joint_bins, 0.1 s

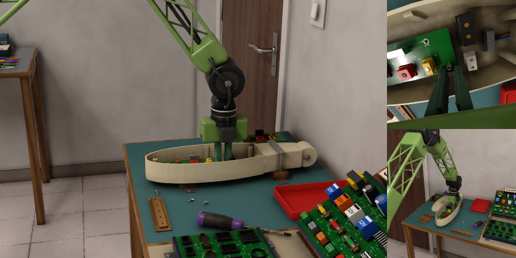R joints 5 45 99 0 36 84, 888 -72 838, 0 0 -100, 100 1 0, 12. Torso joints 594. Base. Camera 583 -1248 1414, 18 92 -36, 98 -19 0

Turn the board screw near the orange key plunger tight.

126 128 128 128 128 130 29 128 128 128 128
